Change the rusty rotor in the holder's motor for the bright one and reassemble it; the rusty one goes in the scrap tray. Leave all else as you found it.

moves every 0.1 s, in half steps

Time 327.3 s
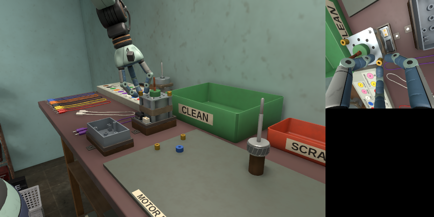C518 R481544436526596496410526535026t500479646i518510646m482511646e443429375

R500500500531614494500
R500500500531616494500
R500500500531614494500
R500500500531612494500
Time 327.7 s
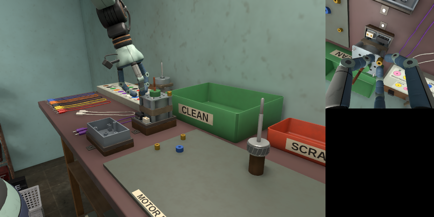C518 R481544436526596495470513595026t500479646i518510646m482511646e443429375

R500500500533614495500
R500500500533614495500
R500500500531614494500
R500500500531612494500
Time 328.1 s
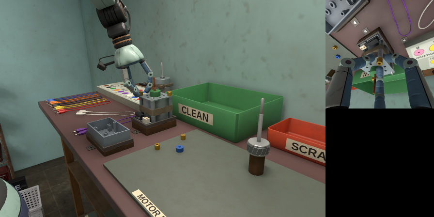C518 R481544436526596495552490585026t500479646i518510646m482511646e443429375

R500500500531612494500
R500500500533614495500
R500500500533616495500
R500500500531612494500
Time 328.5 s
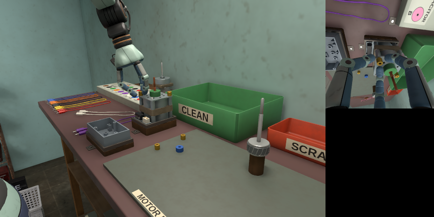C518 R481544436526596496596474513026t500479646i518510646m482511646e443429375

R500500500531614494500
R500500500533614495500
R500500500533614495500
R500500500531612494500t500505500i496498500m504498500
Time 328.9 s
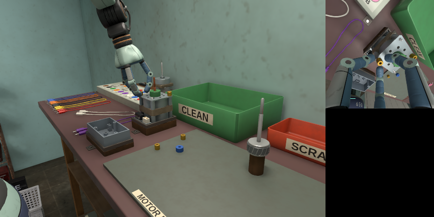C518 R481544436526596496570478432026t500479646i518510646m482511646e443429375

R500500500529614498500
R500500500530612502500i496498500m504498500
R503500499523586508500t500505500i496498500m504497500
R503500499515556511500t500505500i496498500m504497500
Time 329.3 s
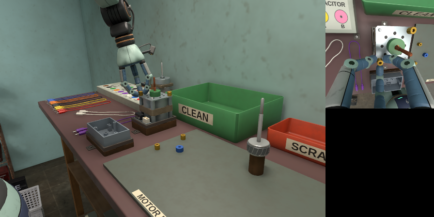C518 R481544436520598497507495400015t500486646i514508647m486508647e444429374

R501500498508528508500i496498500m504497500
R500500500i496497500m505498500
Rt500502499i498499499m502499499
Rt500506497i493496496m506496496
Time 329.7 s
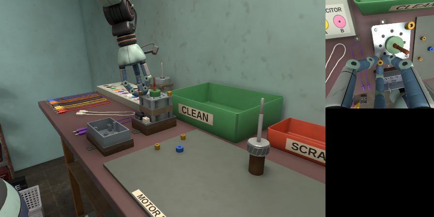C518 R481544436517598497499497400011t500487647i512507647m488507647e445429374

R500500500497492501500t500509495i489494493m510494493
R500500500490452502500t500510495i487493492m512493493
R500500500483410504500
R500500500481388505500
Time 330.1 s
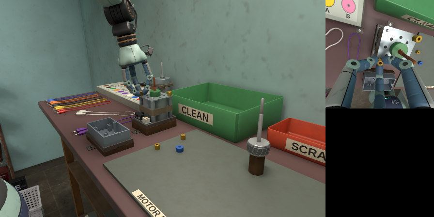C518 R481544436517598497543490410009t500489646i511507646m489506646e445429374

R500500500481384505500i489492493m511495494
R500498500481382505500i489491493
R500498500479384504500
R500500500479386504500
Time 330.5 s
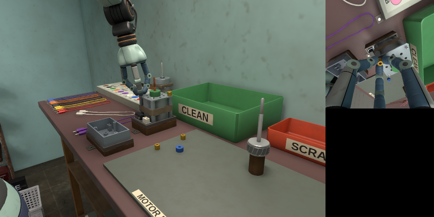C518 R481544436517598497596483477009t500489646i510507646m488506646e445429374

R500500500479384504500
R500498500481384505500i490491493m513495493
R500498500479382504500
R500500500479382504500
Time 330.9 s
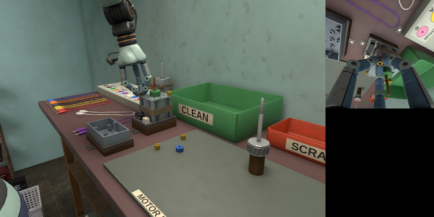C518 R481544436517598497578488561008t500489646i510507646m488506647e445429374

R500500500479384504500
R500498500479384504500i492491495
R500498500479384504500
R500500500479384504500
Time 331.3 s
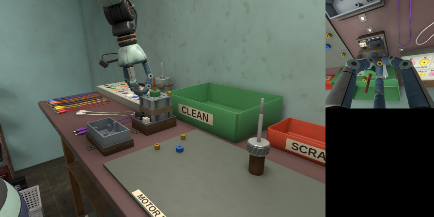C518 R481544436517598497504502600008t500488646i510506645m488506647e445429374

R500500500479384504500
R500500500479382504500
R500500500479384504500
R498498499479386504500
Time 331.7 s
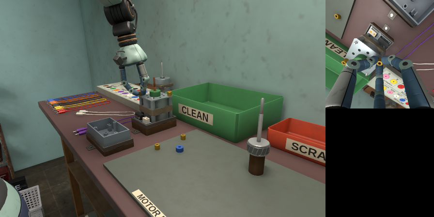C518 R481544436517599497426515566008t500488647i510506645m489505646e445429374

R498498499479384504500
R500500500479384504500
R500500500481384505500
R500498500481384505500
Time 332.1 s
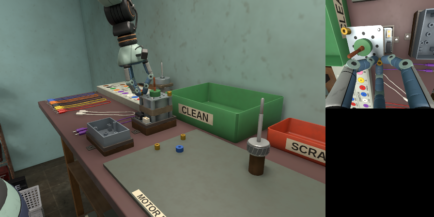C518 R481544436517599497403516484008t500488647i511505646m489505646e445429374

R501498498480384502500
R500498500480382502500
R500498500481388505500t500508496i493494496m509497496
R500498500484414502500t500503499i497498499m503499499
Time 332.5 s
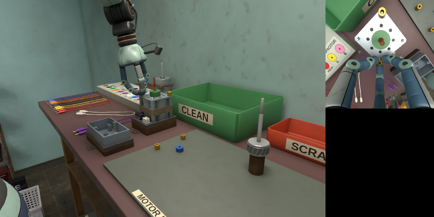C518 R481544436517599497447507416009t500488647i512506646m490506646e445429374

R500500500489452495500t500499500i500501500m499500500
R498500499502518486500t500496500i502501500m497501500
R498500499517580481500t500495500i504502499m496502500
R498500499526608485500t500491499i507504499m493505500
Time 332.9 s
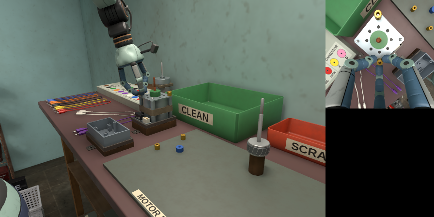C518 R481544436525597496429516432016t500484647i514507646m486507646e443429374

R500500500531616489500t500494500i505503500
R500500500532618492500m496503501
R500500500531614494500
R499500502533614495500
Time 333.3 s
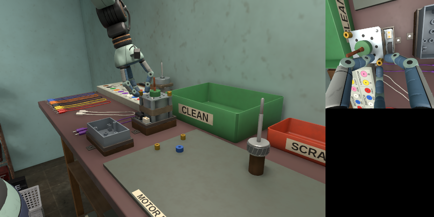C518 R481544436527596496405527515027t500478647i518510646m481511647e443429375

R500500500533614495500
R500500500530612496500
R500500500531614494500
R500500500531612494500
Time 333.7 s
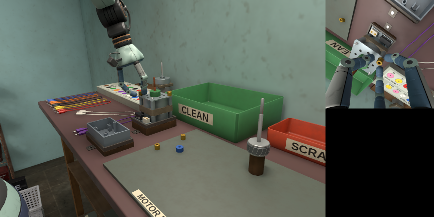C518 R481544436527596496451517586027t500478647i518510646m481511647e443429375

R500500500533614495500
R500500500533614495500
R500500500531612494500
R500500500531614494500
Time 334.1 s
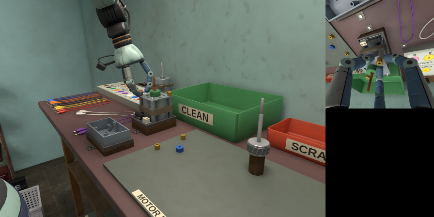C518 R481544436527596496533495594027t500478647i518510646m481511647e443429375

R500500500533614495500
R500500500533612495500
R500500500531612494500
R500500500531614494500
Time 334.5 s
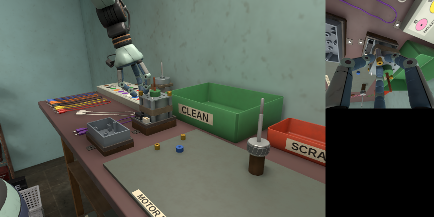C518 R481544436527596496591476534027t500478647i518510646m481511647e443429375

R500500500533616495500
R500500500533612495500
R500500500531612494500
R500500500531614494500
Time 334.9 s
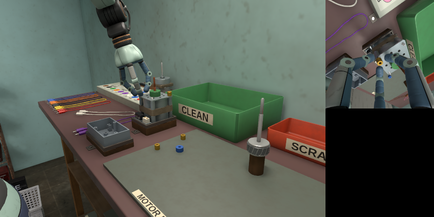C518 R481544436527596495583475450027t500478647i518510646m481511647e443429375

R500500500530612496500t500505500i496498500m505497500
R500500500531616498500
R501500498530612502500t500506500i496498500m505497500
R503500499523588508500t500506500i495498500m506497499
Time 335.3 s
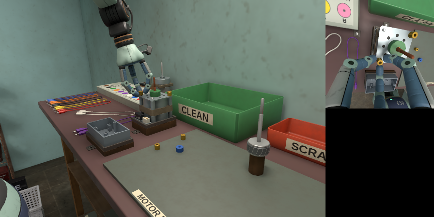C518 R481544436522597496517492402017t500484647i515508647m486508647e443429374

R503500499515556511500t500505500i496498500m506497500
R500500500508528508500t500505500i496498500
Rt500501500m501500500
Rt500505497i495497497m505497496
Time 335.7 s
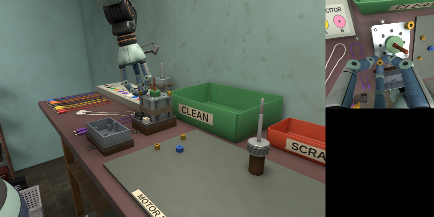C518 R481544436517599497499497400011t500487648i513507647m489507648e445429374

Rt500508495i490495494m509494493
R500500500498492499500t500508496m509494494
R500500500491452500500
R500500500483408504500
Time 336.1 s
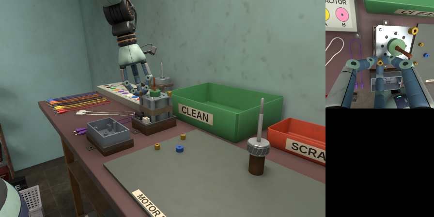C518 R481544436517598497524493403009t500488646i511507646m489506646e445429374

R500498500481388505500
R500498500481386505500t500508496i491493494m511495494
R500500500481384505500t500509496i490492494m512495494
R500500500479384504500t500509495i490491493m513494493
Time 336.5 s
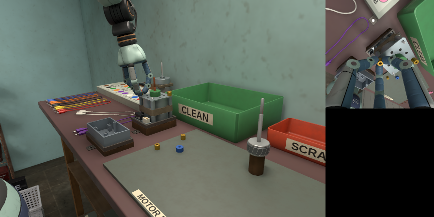C518 R481544436517599498589484457009t500488646i510508646m489505646e445429374

R500498500479382504500
R500500500479384504500m514494493
R500500500479384504500i491491494
R500498500479386504500
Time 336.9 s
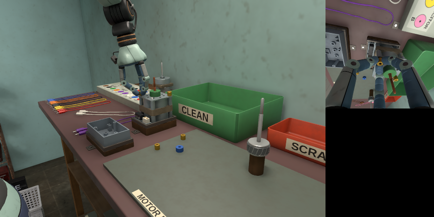C518 R481544436517598497590485542008t500488646i510507645m489505647e445429374

R500498500479382504500
R500500500479382504500t500509496m515495491
R500500500479384504500
R500498500479384504500
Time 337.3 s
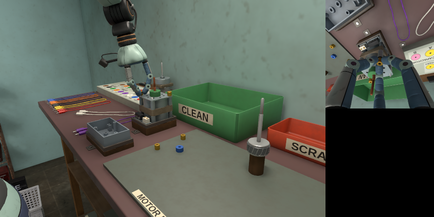C518 R481544436517598497525498597008t500488646i510507645m489505647e445429374

R500498500479384504500i492492496
R500500500479384504500
R500500500479384504500
R500498500479384504500
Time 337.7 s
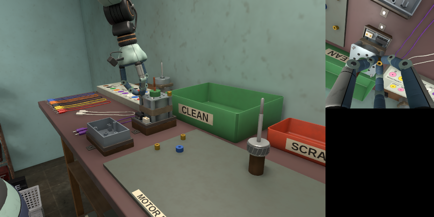C518 R481544436517598497442512581008t500487647i511505646m490505646e445429374

R500498500479382504500
R500500500479384504500
R500500500479386504500
R500498500479382504500i490495494m512494493
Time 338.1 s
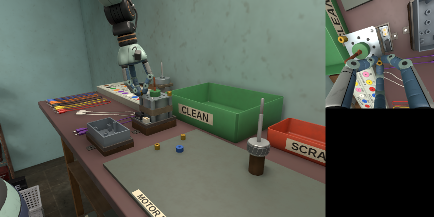C518 R481544436517599497402517505008t500487647i512504646m491506646e445429374

R500500500481384505500
R501500498481384503500
R500498500480384502500
R500498500480390502500t500508496i491497496m509495495
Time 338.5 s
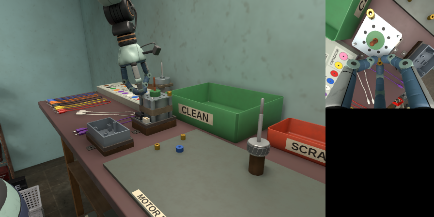C518 R481544436517598497432510427009t500488647i512505646m491506646e445429374

R500500500482412501500t500503499i497499499m503498499
R500500500489448495500t500499500i501500500m499501500
R498500499503518488500t500496500i503500500m498502500
R498500499517582481500t500495500i505501500m496503500
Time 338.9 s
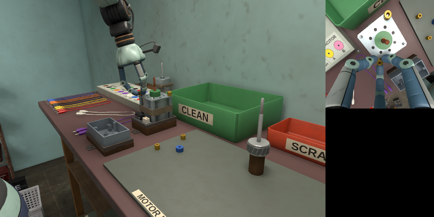C518 R481544436523597496443510419013t500485647i514505646m488508646e444429374

R497500501527610483500t500492500i507505500m493504500
R499500502530612491500t500494500i504504500m493503500
R500500500531614494500t500497500m496502500
R501500498531614494500i500502500
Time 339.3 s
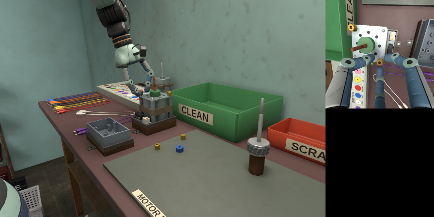C518 R481544436527596496404526493026t500479647i519509646m482511646e443429375

R500500500531612494500m500500501
R500500500531612494500
R500500500533616495500
R500500500532614497500t500506500i496498500m504497500
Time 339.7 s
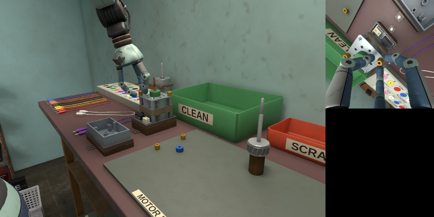C518 R481544436526596496434521572026t500479647i518511646m482511647e443429374

R500500500531614498500m505497500
R502500501530610502500t500506500m505497500
R502500501523586508500t500506500i496497500m505497500
R503500499514556513500t500506500i496497500m505497500
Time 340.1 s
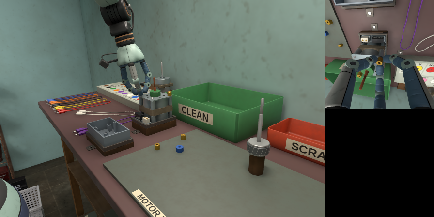C518 R481544436520598497498504600014t500486647i514508647m488508647e444429374

R501500498507528509500t500501499i496498500m505497499
Ri495498500m501499499
Rt500505498i497499498m504497497
Rt500509497i493496496m509494495
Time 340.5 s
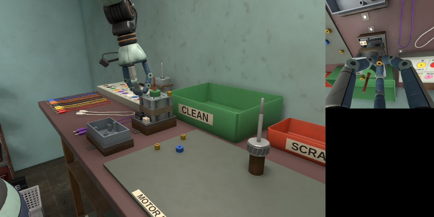C518 R481544436517599497506502600010t500487647i511507647m488507647e445429374

R500500500498492499500t500510496i493495495m511493494
R500500500491452500500t500509496
R499498502483408504500
R500498500481388505500t500509496i492495495m511493494
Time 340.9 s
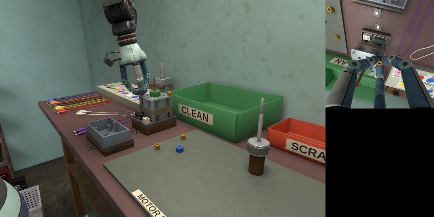C518 R481544436517598497461510592009t500488647i511507646m489506647e445429374

R500500500481386505500t500510495i492494495m512493493
R500498500479382504500t500511495i490493494m513493493
R500498500479384504500t500512494i490492494m514493492
R498498499479382504500
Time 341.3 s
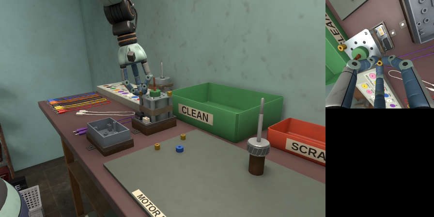C518 R481544436517599497405517528008t500488647i511507646m489506646e445429374

R498498499481384505500
R498498499479382504500m513493493
R500498500479384504500
R500498500479384504500
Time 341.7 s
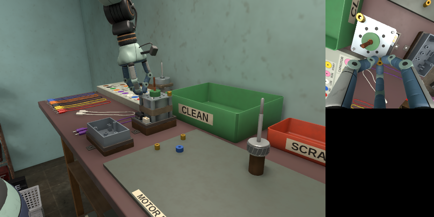C518 R481544436517599497419512443008t500488647i511506646m490506646e445429374

R501500498481388505500
R501500498486414503500
R501500498490442502500
R501498498494470499500
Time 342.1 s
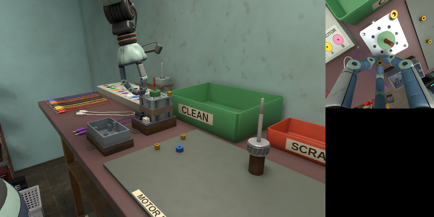C518 R481544436517599497462504407008t500488647i511506646m490506646e445429374

R501496498498490499500
hold
R501496498
hold
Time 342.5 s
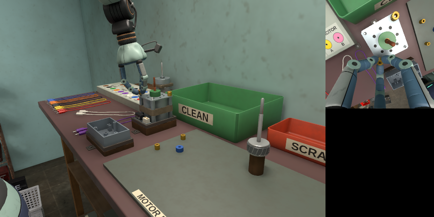C518 R481543436517598498464504407008t500489647i511506646m490507646e445429373

hold
R501482498500506500500i489492493m512492494
R503464497500512500500
R507450490504524500500t500510496i490493494m510493495
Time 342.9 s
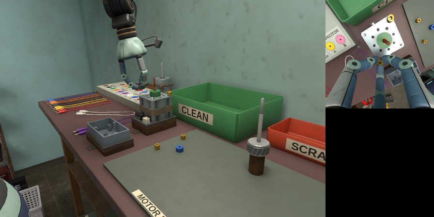C518 R482538435517598497458504409008t500489647i512506646m490506647e444427372

R512450477506542501500t500508496i492494495m508494496
R521474461512572503500
R528504451516598503500
R529520447515606505500t500509495i490494494m509493494
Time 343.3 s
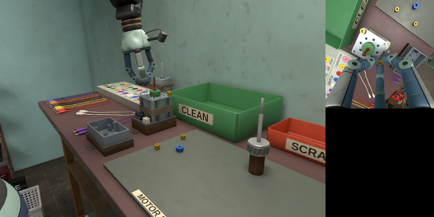C518 R486534426513599498415510448009t500488647i512506646m490507647e444423365

R529522447514612504500t500510495i489493493m510492493
R529524447512612503500t500511494i488492492m512492492
R528524445512610503500m511492493
R530522446512610503500t500511495
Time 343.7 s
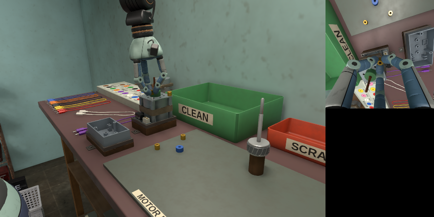C518 R492539415508600499404508528008t500489647i512506646m490506646e448423361

R529522447509612504500
R530524446507614503500
R529524447507610503500
R528526445505612504500
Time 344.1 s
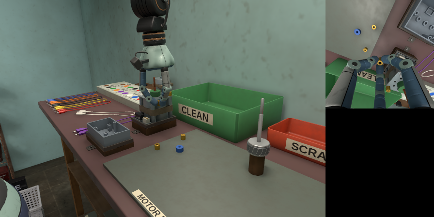C518 R499545403504600500458502591008t500489647i512505646m490506646e452423357

R529530447505608504500
R526552455503596503500
R520576463500582504500
R511586479501548503500
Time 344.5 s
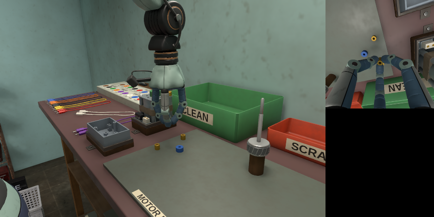C518 R504558394500600500523500597008t500489647i512505646m490506646e460427358

R504578491502518501500
R499556497
R498534499t500509496i490495495m508494496
R499516502t500503499i497498499m503498499
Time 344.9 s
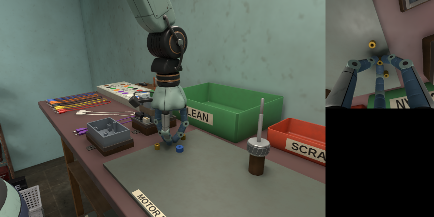C518 R504568394500600501526499597008t500488647i512506646m490506647e467434362

Rt500499500i501500500m499501500
Rt500497500i503501500m498501500
Rt500495499i504502499m496502499
Rt500490499i508505499m492504499
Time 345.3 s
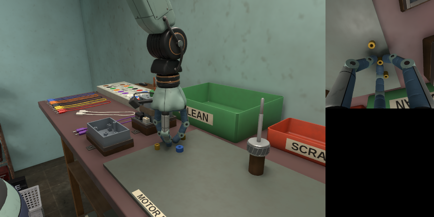C518 R504569394500600501526499597015t500484647i515507646m487508647e467434362

Rt500493499i506504500
Rt500496500i502502501m495502500
Ri499501501
hold
Ri499500500
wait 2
